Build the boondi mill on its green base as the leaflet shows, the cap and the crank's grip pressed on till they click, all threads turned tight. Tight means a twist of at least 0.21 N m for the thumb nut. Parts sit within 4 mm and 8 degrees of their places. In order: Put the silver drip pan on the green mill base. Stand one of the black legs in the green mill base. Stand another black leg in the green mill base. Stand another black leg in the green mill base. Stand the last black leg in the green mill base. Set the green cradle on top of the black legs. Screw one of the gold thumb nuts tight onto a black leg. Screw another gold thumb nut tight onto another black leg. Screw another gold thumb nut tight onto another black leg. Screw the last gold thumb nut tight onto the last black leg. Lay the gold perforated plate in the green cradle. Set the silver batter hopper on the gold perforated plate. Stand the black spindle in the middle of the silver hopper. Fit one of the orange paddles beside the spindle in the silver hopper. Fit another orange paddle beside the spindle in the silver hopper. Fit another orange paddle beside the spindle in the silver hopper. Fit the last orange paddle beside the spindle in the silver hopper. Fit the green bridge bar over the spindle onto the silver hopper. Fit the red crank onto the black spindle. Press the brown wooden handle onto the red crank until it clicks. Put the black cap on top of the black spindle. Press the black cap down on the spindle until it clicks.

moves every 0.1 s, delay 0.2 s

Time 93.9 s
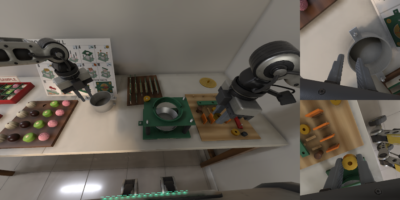C549 R557575299500600500507500400027e623527269 L426585329500600500570500572025e385510272

R463490499500447500500
R463489499500447500500
R463489499500447501500e469494535
R464489498500447501500
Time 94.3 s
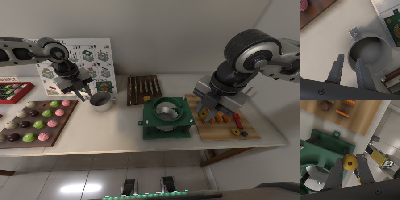C549 R542571298501600500576500435027e612527286 L426584329500600500570500572025e385510272

R464489498500447500500
R463490499500447500500
R463489499500447500500e461493525
R464489499500447500500e463484520
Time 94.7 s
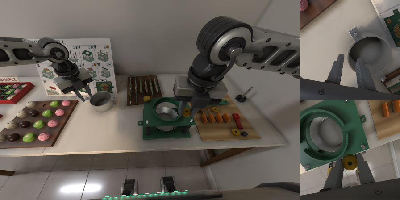C549 R526566297500600500600500509027e596525299 L426585329500600500570500572025e385510272

R464490499500447500500e463485517
R464491499500447500500e463493515
R464493499500448500500e462498513
R466499498500451500500e464501510
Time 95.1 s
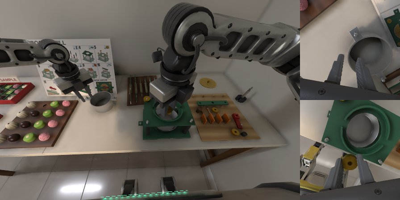C549 R510562297500600500563500577027e580520307 L426585329500600500570500572025e386510272

R474515499500462501500
R483528500500474501500
R492528500500486500500
R497520500
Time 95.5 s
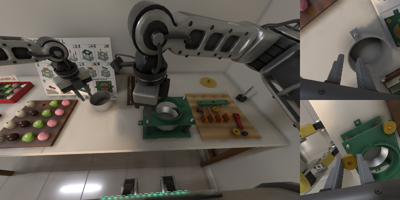C549 R498566296500600500511500599027e568523310 L426584329500600500570500572025e385509272

R500510500
hold
R500500500
hold
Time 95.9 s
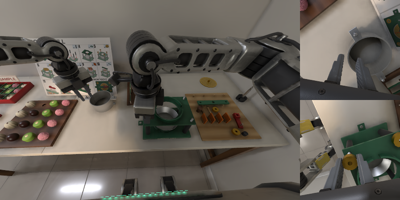C549 R498572296500600500507500600027e568526311 L426584329500600500570500572025e385509272

hold
R500503500
R500506500
R500507499500499499500
R501508499
R500508500500500500500
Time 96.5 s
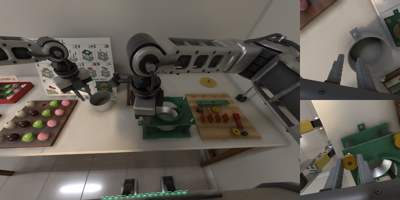C549 R498574296500600500507500600027e567527311 L426584329500600500570500572025e385509272

R500508500
R500508500
R500508500500504500500
R500505500500522500500
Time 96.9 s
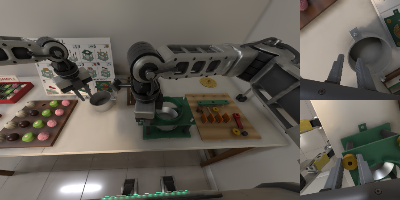C549 R498577296501600500506500600027e567529311 L426584329500600500570500572025e385509272

R500503501501541500500
R500503501501550500500
R500503501501552500500
R500503501501553500500
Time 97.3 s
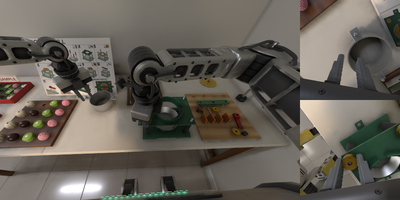C549 R497578296501600500545500589027e568530311 L426584329500600500570500572025e385509272

R501503501501554500500
R501503501501554500500
R501503501501553499500
R501503501501553499500
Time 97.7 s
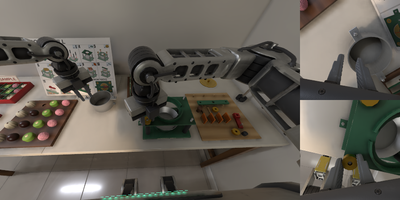C549 R498578296500600500595500532027e568531311 L426584329500600500570500572025e385510272

R501503501501553500500
R501503501501553500500
R501503501501553499500
R501503501501553499500
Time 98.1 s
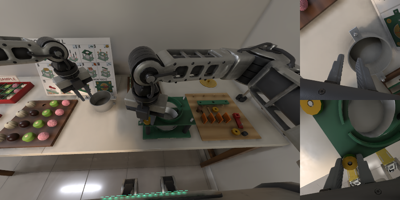C549 R497578296500600500590500457027e568531311 L426584329500600500570500572025e385509272

R501503501501553500500
R501503501501554500500
R501503501501554499500
R501503501501553499500
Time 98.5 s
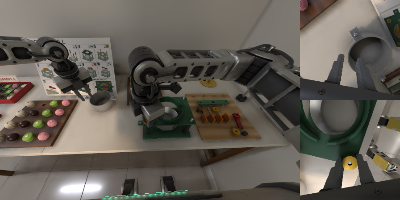C549 R497578296500600500534500406027e568532310 L426584329500600500570500572025e385509272

R501502501501553500500
R501502501501553500500
R501502501501553499500
R501502501501553499500
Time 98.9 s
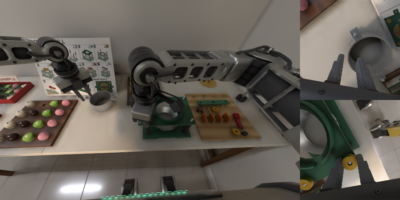C549 R497578296500600500457500410027e568533310 L426584329500600500570500572025e385509272

R501502501501553499500
R501502501501553499500e499497500
R501502501501553499500e502490501
R501502501501554499500
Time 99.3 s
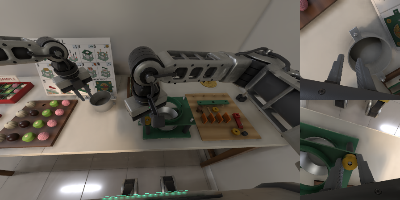C549 R497578296500600500406500465027e567533310 L426584329500600500570500572025e385509272

R501502501501553499500
R501502501501553499500
R501502501501551499500
R501502501500539499500
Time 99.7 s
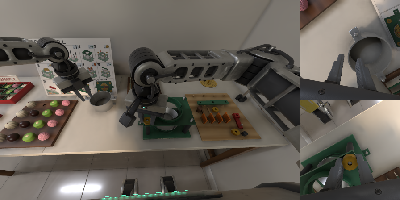C549 R497579296500600500409500541027e568532310 L426584329500600500570500572025e385510272

R501502501500525499500
R501502501500513499500
hold
hold
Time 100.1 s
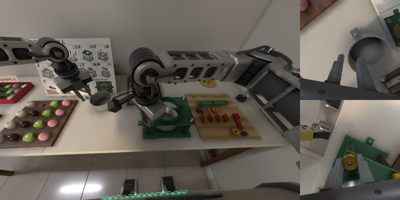C549 R498579296500600500440500580027e568533310 L426584329500600500570500572025e385510272

R500502501500477499512
R500501501500454499500
R500500500500444500500
R500500500500444500500
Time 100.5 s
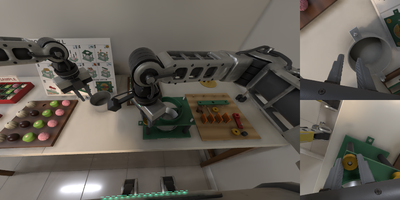C549 R498579296501600500425501566039e567533310 L426584329500600500570500572025e385510272

R501500500500444500500
R500500500499443500500
R500500500499443500500
R500500500500444500500
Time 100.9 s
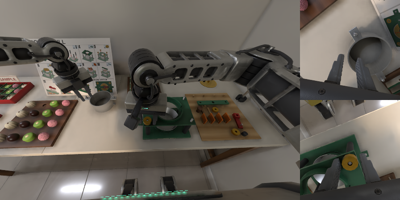C549 R498579296501600500401501488039e568532310 L426584329500600500570500572025e385510272

R500500500500444500500
R500500500500444500500
R500500500499444500500
R500500500499443500500
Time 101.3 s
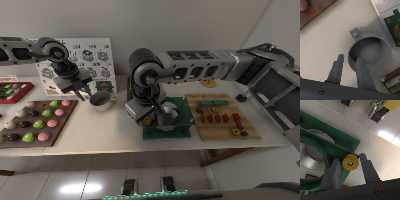C549 R498579296501600500442501418039e568531310 L426584329500600500570500572025e385510272

R500500500500443500500
R500500500500444500500
R500500500500444500500
R500500500499444500500
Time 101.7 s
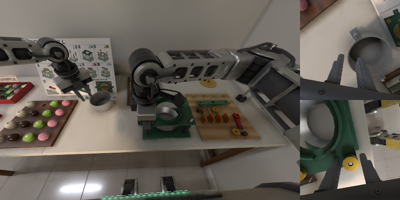C549 R498579296501600500522500403039e568531310 L426584329500600500570500572025e385510272

R500500500499444500500
R500500500500444500500
R500500500500443500500
R500500500500443499500
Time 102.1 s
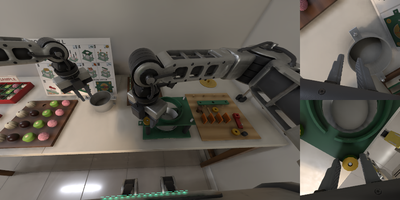C549 R498579296500600500587500451039e568530310 L426584329500600500570500572025e385510272

R500500500500444499500
R500500500499444500500
R500500500499444500500
R500500500499446500500
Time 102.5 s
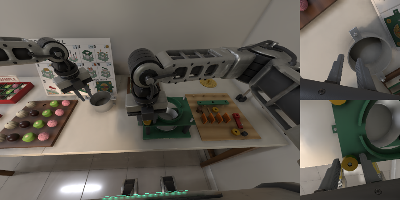C549 R498579296501600500595499532039e568530311 L426584329500600500570500572025e385510272

R500500500500459500500
R500500500500478500478
R500500500500511500500
R501500501501540500500e501497500
